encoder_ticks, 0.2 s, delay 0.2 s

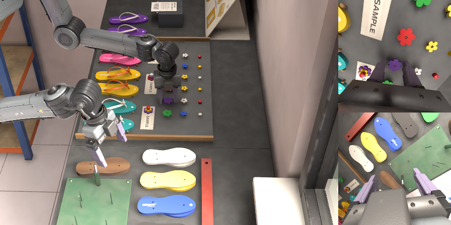R joints 18 -6 -16 97 0 -101 17, 544 -89 1005, 23 8 -97, 1 -100 -8, 94. L joints 9 2 16 82 -14 -92 -57, 473 350 831, 0 -1 -100, 81 59 -1, 43. Torso joints 548. Base. Camera 1195 -847 2080, -37 62 -69, 87 50 -1
2250,1985,1862,3152,2052,895,2241,94,2152,2070,2235,2984,1890,1003,1401,43,548,0,0,2048

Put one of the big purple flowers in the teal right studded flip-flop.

2250,1985,1862,3152,2052,896,2241,94,2152,2070,2235,2984,1890,1003,1401,24,548,0,0,2048
